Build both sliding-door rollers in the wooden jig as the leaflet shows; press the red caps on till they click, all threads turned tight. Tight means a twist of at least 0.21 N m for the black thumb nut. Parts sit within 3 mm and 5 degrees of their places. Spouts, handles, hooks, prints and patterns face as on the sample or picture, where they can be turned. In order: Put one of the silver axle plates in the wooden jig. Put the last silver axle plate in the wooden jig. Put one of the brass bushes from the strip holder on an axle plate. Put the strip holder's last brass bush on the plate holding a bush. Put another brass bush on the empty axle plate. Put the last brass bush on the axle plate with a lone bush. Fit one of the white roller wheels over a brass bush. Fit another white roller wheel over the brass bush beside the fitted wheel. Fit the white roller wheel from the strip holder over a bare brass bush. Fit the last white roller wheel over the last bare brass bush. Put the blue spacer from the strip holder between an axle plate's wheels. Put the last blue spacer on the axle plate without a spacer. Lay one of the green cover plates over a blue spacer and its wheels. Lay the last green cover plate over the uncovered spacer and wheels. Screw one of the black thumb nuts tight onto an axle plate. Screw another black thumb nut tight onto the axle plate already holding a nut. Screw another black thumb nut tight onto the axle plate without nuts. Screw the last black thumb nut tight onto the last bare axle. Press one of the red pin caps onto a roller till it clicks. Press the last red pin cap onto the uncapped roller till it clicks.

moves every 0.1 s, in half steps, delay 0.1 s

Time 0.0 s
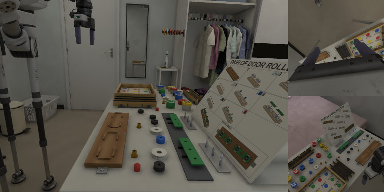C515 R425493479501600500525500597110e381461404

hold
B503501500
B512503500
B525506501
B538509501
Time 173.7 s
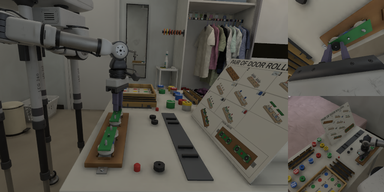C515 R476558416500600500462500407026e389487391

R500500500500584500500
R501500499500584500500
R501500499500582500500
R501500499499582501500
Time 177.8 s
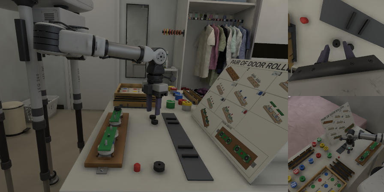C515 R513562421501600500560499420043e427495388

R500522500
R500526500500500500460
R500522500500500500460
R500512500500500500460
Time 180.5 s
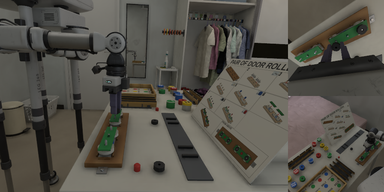C515 R477553394500600500523500597027e386495391

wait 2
R499502501
R496504504
R492506506
R494508506
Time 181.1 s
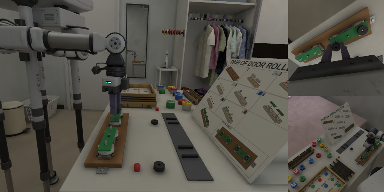C515 R477553394500600499523501597027e386495391

R499510501
R500512500
R500512500
R500512500
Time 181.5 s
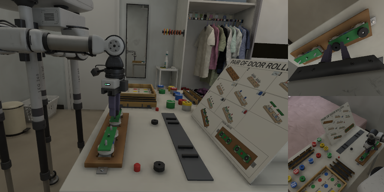C515 R476555395500600499523501597027e385496391

R500510500
hold
hold
R500502500500548500500
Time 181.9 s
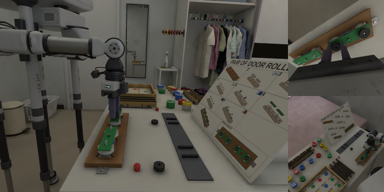C515 R476557395500600499523501597027e385497391

R500502500500596500500
R500502500500620500500
R500502500500622500500e497502500
R500504500500622500500
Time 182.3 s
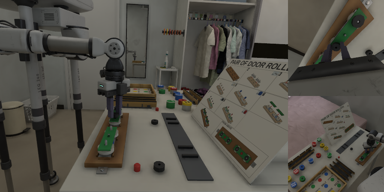C515 R476557395500600499569500572027e385496391

R499504499500622500500
R499504499500622500500
R499504499500622500500
R499504499499622501500e500498500
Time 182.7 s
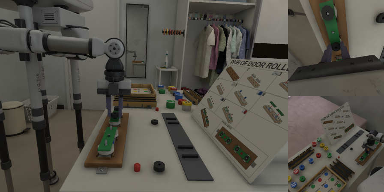C515 R476557395501600500600499494027e385495391

R499504499499622501500
R497504497499622501500
R496504499500622500500
R496504499500622500500
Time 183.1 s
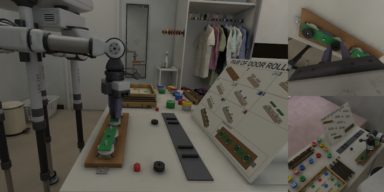C515 R477557395501600499568499427027e385494391

R497504500500620503500e501498499
R497504500500620503500
R496504501501622501500
R496504501500622500500
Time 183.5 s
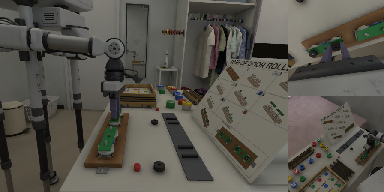C515 R477557394501600499478500402027e385493391

R496504501500622503500
R497504503500622503500
R497504503500622503500e503494500
R497504503500622500500
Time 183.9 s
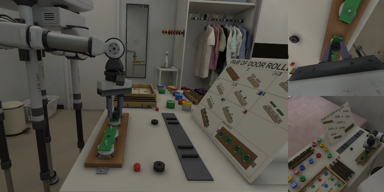C515 R476557394501600499411501454027e385491391

R497504503500622500500
R497504503501620501500
R499504501501620501500e504498499
R499504501500622500500
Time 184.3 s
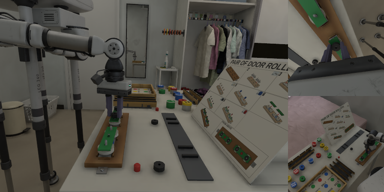C515 R476557394501600499407501537027e385489392

R499504501500606500510
R501504501500524500506
R501504501500436500500
R500502500500388500500
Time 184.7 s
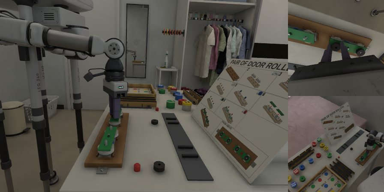C515 R476557395500600499449501586027e386488392

R500502500500376500500
R500500500500376500500e499516499
R500500500500376500500
R500500500500376500500
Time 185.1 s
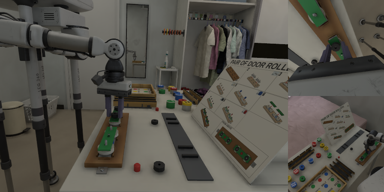C515 R476558395501600499401501516033e385490391

R500498500500376500500
R500500500500378500500
R500500500500378500500
R500500500500376500500e500510500
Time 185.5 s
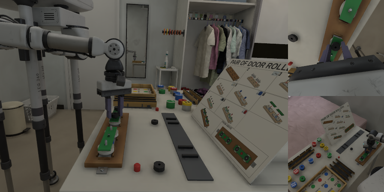C515 R476558395501600499425500434033e385492391

R500500500500376500500
R500500500500376500500
R500500500500378500500
R500500500500378500500
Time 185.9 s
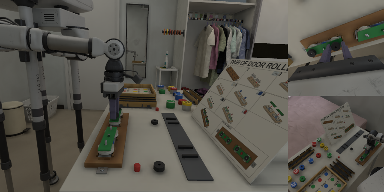C515 R476557395501600499503499400033e385493391

R500500500500376500500
R500500500500376500500e504512499
R500500500500376500500
R500500500500376500500
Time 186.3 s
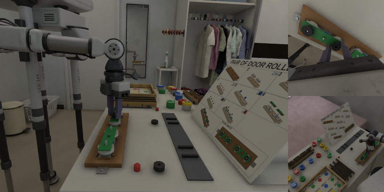C515 R476557395501600499579499439033e385495391

R500502500500378500500
R500500500500378500500
R500500500500376500500e500508500
R500500500500376500500
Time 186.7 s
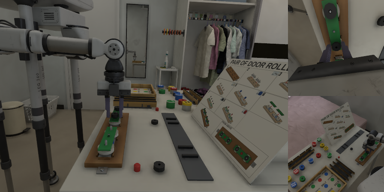C515 R476558395501600499598499522033e385495391

R500500500500376500467
R500498500499378501500
R500500500499386501500
R500500500500426500500
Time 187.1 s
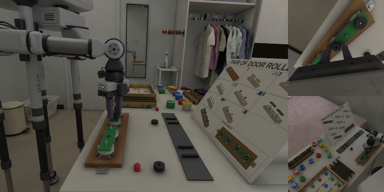C515 R476557395501600499545500589033e385496391

R500500500500470500500
hold
hold
hold
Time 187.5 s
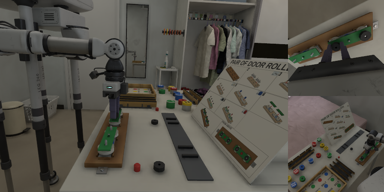C515 R476557395500600499514501599026e385496391

hold
R500500500500548500500
R500500500500598500500e500502500
R500500500500622500500
R500500500500622500500
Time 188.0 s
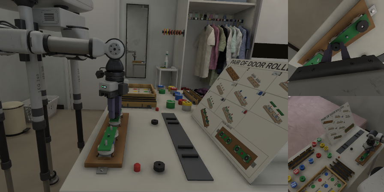C515 R476557395500600499554501584026e385496391

R500502500500622500500
R499502499500624500500e497502500
R499502499500624500500
R499502499500624500500
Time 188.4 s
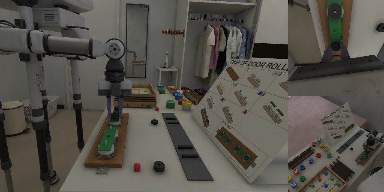C515 R476557395500600500597500523026e385496391

R499502499500624500500
R499502499499624501500
R499502499499624501500e500496500
R499502499499624501500
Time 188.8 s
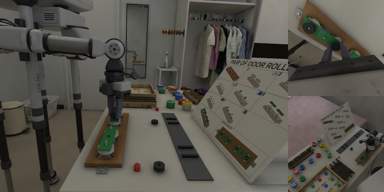C515 R476558395500600500572499431026e385494391

R497502500500624500500
R497502500500622500500
R497502500499622501500e500498500
R497502500499624501500
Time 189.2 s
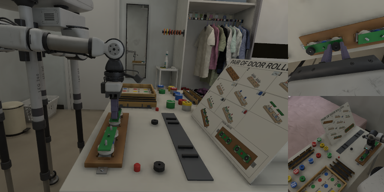C515 R476558395501600500493500400026e385493391

R497502500500624500500
R497502500500624500500
R499502501499624501500
R499502501500624503500e504496499
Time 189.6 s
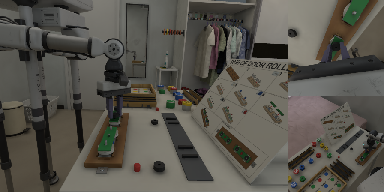C515 R476558395501600500425501433026e385492391

R499502501501622501500
R499502499500624500500
R499502499500624500500
R499502499500624500500
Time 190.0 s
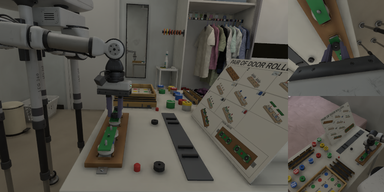C515 R476558395501600499403501526025e385491391

R497502500500624500500
R497502500501608501510
R497502500500526503508
R497502500499436501500e501512499
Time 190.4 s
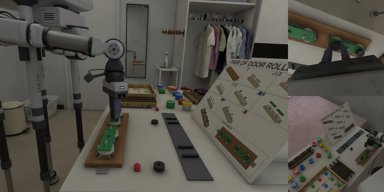C515 R476558395501600500449501586025e385489392

R497502500500386500500
R497502500500376500500
R501500499500374500500
R501500499499376501500
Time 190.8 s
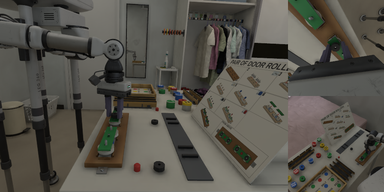C515 R476558395501600499404501527033e385491391

R500500500499376501500
R500500503500376500500e501514499
R500498500500376500500
R501500499500378500500
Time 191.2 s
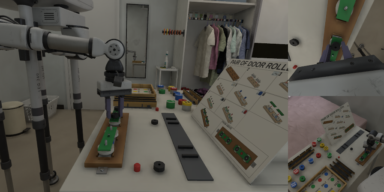C515 R476558395500600499418500442033e385492391

R500500500500378500500
R500500500500376500500
R500500500500376500500e500510500
R500500500500378500500
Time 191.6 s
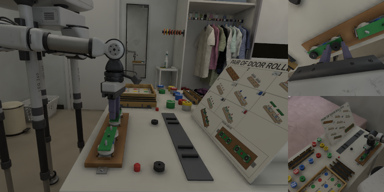C515 R476558395501600499482499402033e385493391

R500500500500378500500
R500500500500376500500
R500500500500376500500
R500500500501376501500
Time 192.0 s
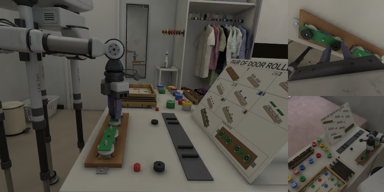C515 R476558395501600499572499431033e385495391

R500500500500378500500e500508500
R500500500500378500500
R500500500500376500500
R500500500500376500500
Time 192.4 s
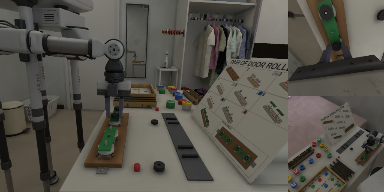C515 R476558395501600499599499511033e385496391

R500500500500376500500
R500500500500376500467
R500500500500378500500e500508500
R500500500500386500500
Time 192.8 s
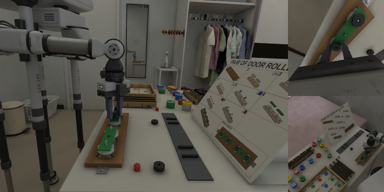C515 R476558395501600500554500584033e385496391

R500500500500426500500
R500500500499470501500
hold
hold
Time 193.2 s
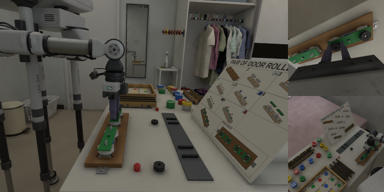C515 R476558395500600499514501599027e385497391

R500500500500500500500
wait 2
R500500500500548500500
R500500500500598500500
R500500500500622500500
